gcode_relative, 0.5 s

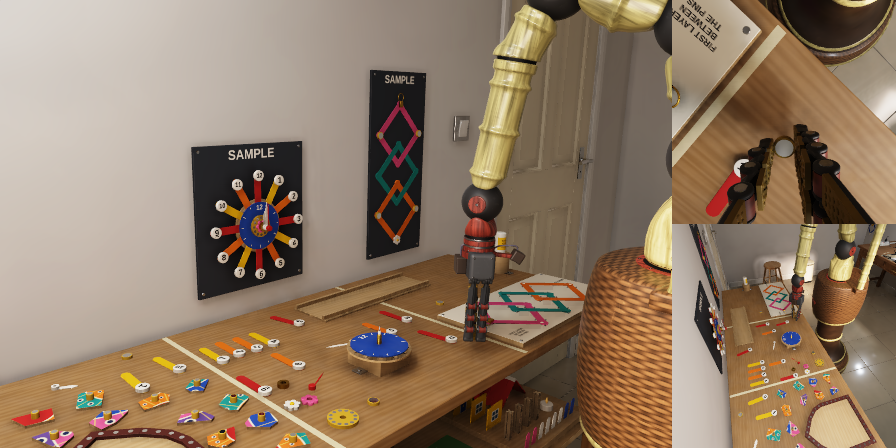R 386 148 49, 1 0 -100, -77 64 -1, 20. Base. Camera -344 1097 527, 77 -60 -21, -62 -79 1

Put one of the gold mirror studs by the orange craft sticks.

G91 G1 X1.7 Y-123.9 Z5.9 A0.0 B0.0 C0.0 S17.9
